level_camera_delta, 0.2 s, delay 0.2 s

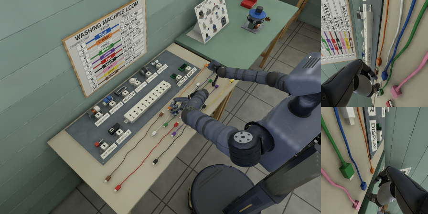R 441 1151 1190, 49 64 59, -77 0 63, 16, tips 14 25 124, 15 69 126, 7 44 74, -10 41 66, -21 39 60. L 112 1158 791, -49 64 -59, 77 0 -64, 3, tips 15 -32 124, 16 -58 126, 7 -43 74, -10 -40 67, -21 -39 60. Base. Camera 1194, 2 81 58, 100 -3 0

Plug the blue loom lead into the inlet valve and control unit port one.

R500500500500500500499i500500499m500500501r500500501l500500500 L492512492500500500497t500494500i501507499m500500499r500500500l499500500 B500500500
